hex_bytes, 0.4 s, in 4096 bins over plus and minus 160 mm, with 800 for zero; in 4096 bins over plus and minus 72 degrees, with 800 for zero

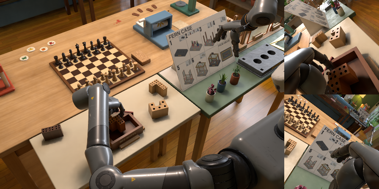R 333 623 896, -1 100 1, -47 -1 88, 96, tips 17 -13 122, 29 106 123, 6 107 125, -18 107 121. L -132 876 733, 1 100 0, -68 1 -73, 31, tips 16 -13 124, 26 -76 125, 6 -45 64, -13 -42 57. Base. Camera 1761, -1 71 71, 100 1 0

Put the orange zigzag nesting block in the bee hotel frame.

8008008008008008000008008008008008008008008008008008008007F0803900800800800D53800800800800800800800800800800800800800800800
